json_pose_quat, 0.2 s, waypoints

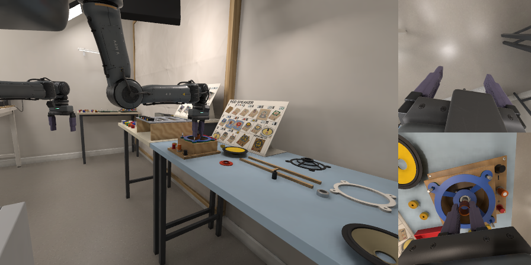R 367 -535 888, 0 0 -100, -55 83 0, 23. L 428 179 874, 0 0 -100, 0 -100 0, 94. Camera -510 -545 1055, 98 0 -18, 1 -100 4
{"right": {"position": [0.367, -0.535, 0.888], "rotation": [0.002, -0.287, 0.958, 0.001], "gripper": 0.023}, "left": {"position": [0.428, 0.179, 0.874], "rotation": [0.000, 1.000, 0.000, 0.000], "gripper": 0.094}}

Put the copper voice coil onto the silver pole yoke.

{"right": {"position": [0.366, -0.534, 0.883], "rotation": [0.002, -0.293, 0.956, 0.003], "gripper": 0.001}, "left": {"position": [0.429, 0.180, 0.874]}}
